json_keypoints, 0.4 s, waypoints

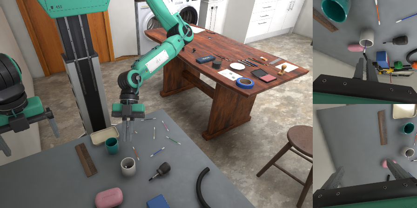R 524 -292 242, 0 0 -100, 0 100 0, 110. L 557 -34 135, 58 -40 -71, 58 82 1, 8. Camera 1021 -206 650, -68 43 -60, 54 84 -1
{"right": {"points": [524.3, -292.3, 362.3, 524.1, -357.2, 242.3, 524.0, -227.2, 242.3]}, "left": {"points": [488.0, 14.0, 220.4, 565.2, -22.5, 135.0, 548.8, -45.7, 134.8]}}

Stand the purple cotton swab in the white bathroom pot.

{"right": {"points": [524.3, -292.2, 362.4, 524.2, -357.3, 242.4, 524.1, -227.3, 242.4]}, "left": {"points": [484.5, 15.7, 234.3, 561.8, -20.6, 148.8, 544.9, -44.4, 148.6]}}
